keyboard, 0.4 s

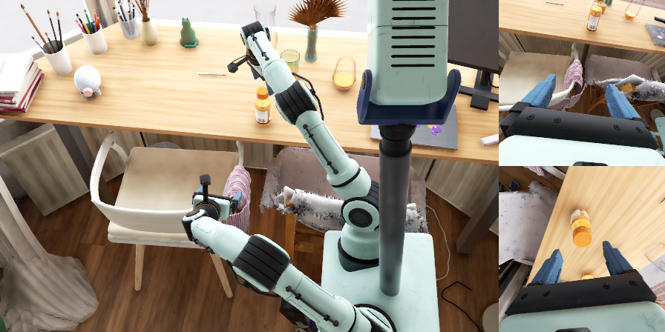R 7 1150 1170, 13 98 13, -54 -4 84, 76. L -125 1198 776, 19 57 80, 97 0 -23, 94. Camera 1341, -3 81 59, 100 4 0

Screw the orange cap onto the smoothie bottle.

R> d14 r34 s26 i8 j4
